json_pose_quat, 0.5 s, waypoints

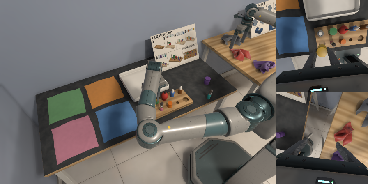R 539 -438 1001, 0 0 -100, 0 -100 0, 128. L 494 414 960, 0 0 -100, -15 -99 0, 44. Base. Camera -34 849 1810, 56 -35 -75, -56 -83 -4
{"right": {"position": [0.539, -0.438, 1.001], "rotation": [0.000, -1.000, 0.000, 0.001], "gripper": 0.128}, "left": {"position": [0.494, 0.414, 0.960], "rotation": [0.001, -0.997, 0.077, 0.001], "gripper": 0.044}, "base": [0.000, 0.000, 0.000]}

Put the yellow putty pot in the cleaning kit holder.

{"right": {"position": [0.538, -0.438, 1.000], "rotation": [0.000, -1.000, 0.000, 0.000]}, "left": {"position": [0.494, 0.414, 0.880], "rotation": [0.000, -0.997, 0.077, 0.001], "gripper": 0.040}}
